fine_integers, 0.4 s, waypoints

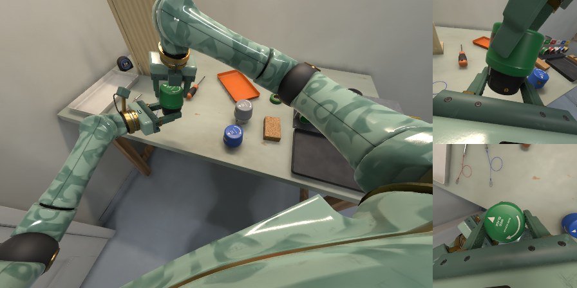R 578 -50 202, 27 21 -94, -9 -97 -24, 73. L 574 -37 139, 30 -92 -26, -95 -32 1, 59. Camera 149 -27 519, 52 -21 -83, -37 -93 0
57767,-4970,20192,-28831,1825,-3799,7264,57415,-3673,13929,16614,-11916,12716,5882

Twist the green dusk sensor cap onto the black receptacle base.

57712,-4780,19387,-28908,1819,-3794,6285,57396,-3742,13894,16615,-11951,12735,4895
